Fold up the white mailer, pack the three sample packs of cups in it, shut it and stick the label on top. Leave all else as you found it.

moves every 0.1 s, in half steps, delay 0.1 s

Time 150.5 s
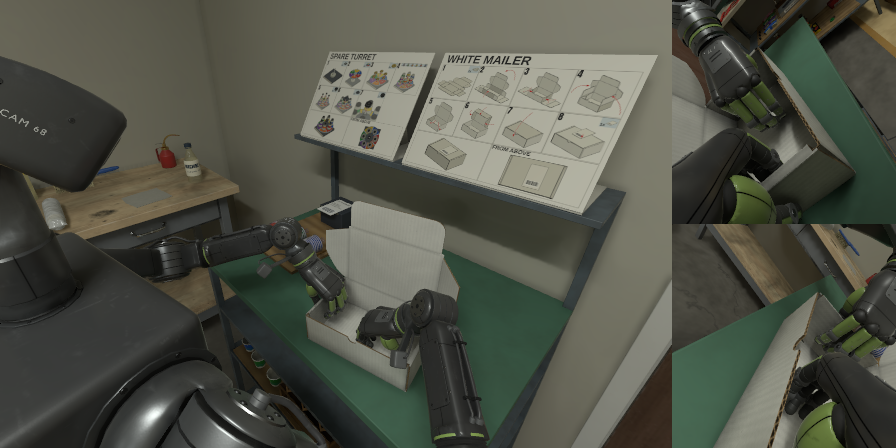C529 R523652376506599516416496554050t508502625i520566624m504568626r488569621l479538555e538626285 L493648402504599511417498555005t515467625i521447623m504448622r487448615l478462554e399615407

hold
hold
Lt502488497i500505498r501502500
Ll501500501
Lr501503500
Lt500487497
Lt500487496
hold
Lt499487496
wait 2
L492522500
L492534500
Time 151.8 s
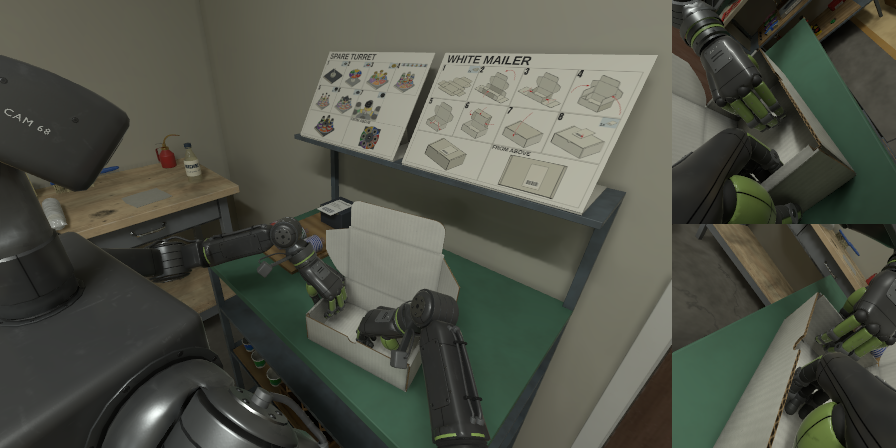C529 R523652376506599516416496554050t508502625i520566624m504568626r488569621l479538555e538625285 L493648401504599510417498555005t514468625i521448623m504448622r488448617l478461554e399615407

L490546499
L489554501t501487496
L489554501
R502532499
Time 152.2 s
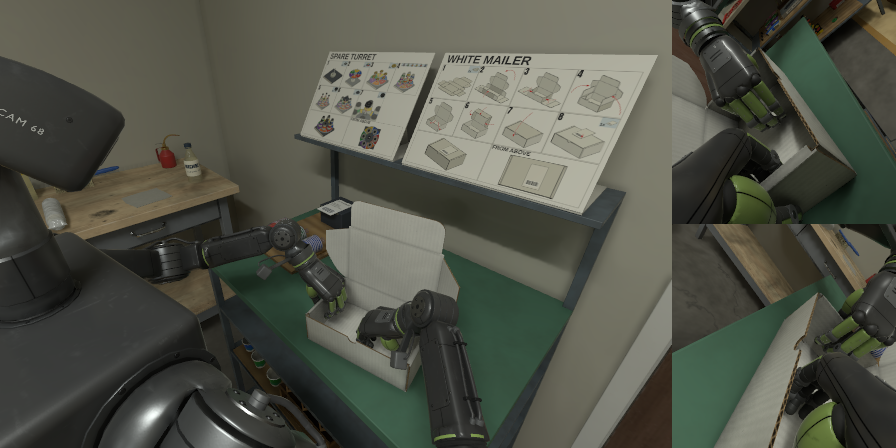C529 R523652375506598516416496554050t507502625i520567624m504568626r488569621l479538555e538626285 L494649401506599511417499555005t514470625i521450622m504450621r488450616l478461552e399616406

hold
Lm501504498r501502500l501500502
R503532497 Lt500489498
L487548503
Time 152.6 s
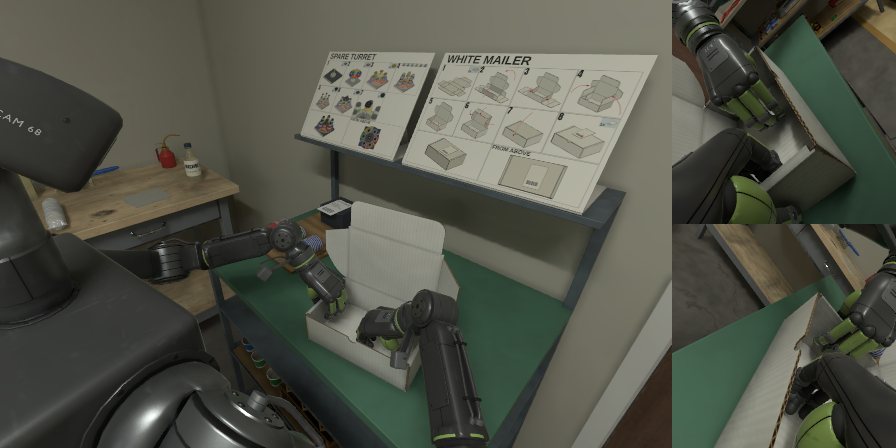C529 R523652375506599516416496554050t508502625i520566624m504568626r488569621l479538555e538626285 L494649401506599512417498555005t514470625i521450622m505450621r489450617l477460551e399616406

L485548502
hold
hold
Lt501504499i500496501m500496502r500495502l501500503
Lt504507500i499498500m500497500r501497500
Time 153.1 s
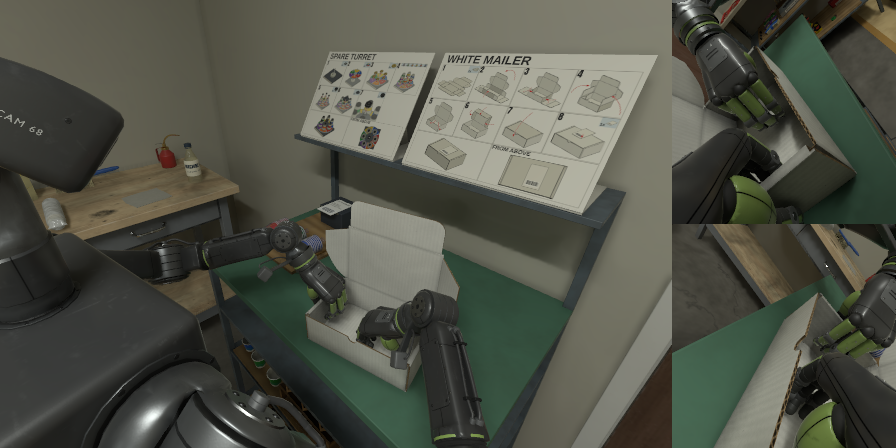C529 R523652375506599516416496554050t508502625i520567624m504568626r488569621l479538555e538626285 L494650401506599512417498555005t514471626i521450622m505451620r489451617l477460550e399616406

L485546502t505511501i500498500m501497500
Lt505511501i500498500m501497500r501497500l502500503
Lt501510500m500497501r500496501l502500503
Lt498510500i500498500m500496501r500496501l502500502
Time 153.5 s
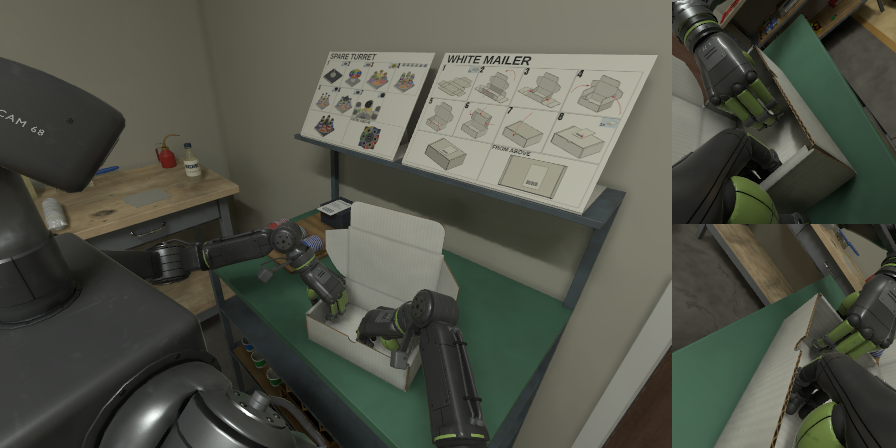C529 R523652375506599516416496554050t508502625i520567624m504568626r488569621l479538555e538626285 L494650401506599512417499555021t519483626i521447622m506446621r490446617l477458549e399616406

Lt497510499i500498500m500496501r500496501l501500502
Lt497510499i500498500m500496501r500496501
Lt498510499i500497501m500496501r500496501l500500502
Lt498510499i500497501m500496501r500496501
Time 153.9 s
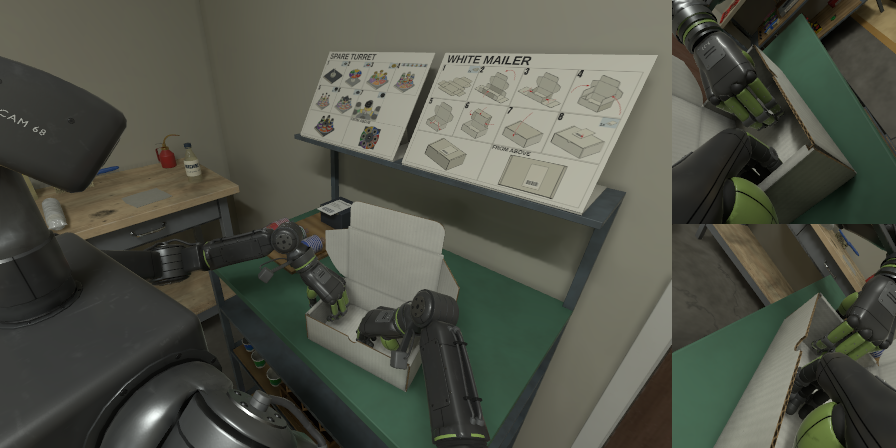C529 R523652375506599516416496554050t508502625i520567624m504568626r488569621l479538555e538626285 L494650401506599512417498555037t516495626i521445622m506442622r490441618l476457548e399616406

Lt499509498i501497500m500496501r500496501
Li500497500m500496501r500496501
L482536504492496506500i501497501m500496501r500496501
L480522505491496510500t500500499i500496501m500497501r500496500l502500502
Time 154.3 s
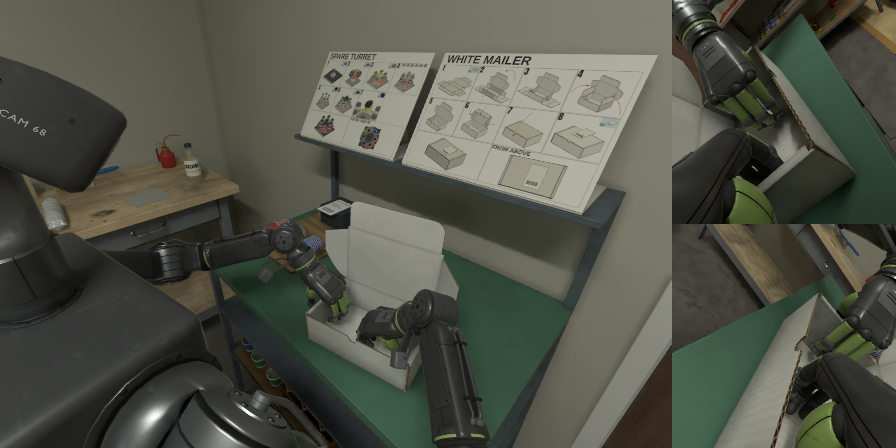C529 R523652375506599516416496554050t508502625i520567624m504568626r488569621l479538555e538626285 L494651401506599512417498555051t515504624i521441623m506437623r490436620l475457548e399616406

L478506506491494512500t500499500i500496501r500497500
L477490508491494512500m500499500l502500502
L479474509i500496500l501500502
L485454509490496491500l500501502
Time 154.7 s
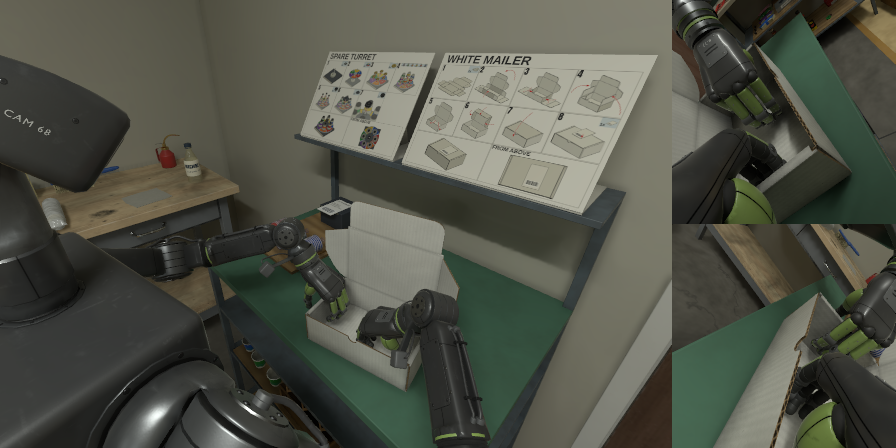C529 R523652376506599516416496554050t508502625i520566624m504568626r488569621l479538555e538626285 L491648402498600509416493554053t515504624i521437624m506434624r490433620l477456550e399613408

R503530495 L490438506485498477500i501497500l500501501
L486444513482494473500i501496501
L480458522482490473500i501496501m500502499r499499500l501501500
L473472530484484473500i501497500m500505498r499500500
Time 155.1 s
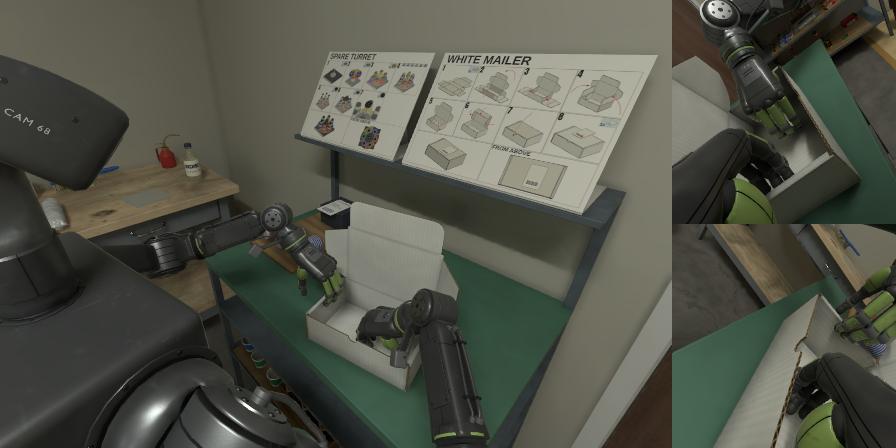C529 R523652376506599516416496554050t508502625i520566624m504568626r488569621l479538555e538625285 L489636404514599499415512550057t515504624i522431625m506432624r490432620l477457552e391614408

R501530496 L470482534486480474500i499500500m500503499l500501500
L470484534486480476500i499502500m499499501r499500501l500501500
L470486534484480475500t500498500r499500501
L475496541486480476500t500497500i499502500
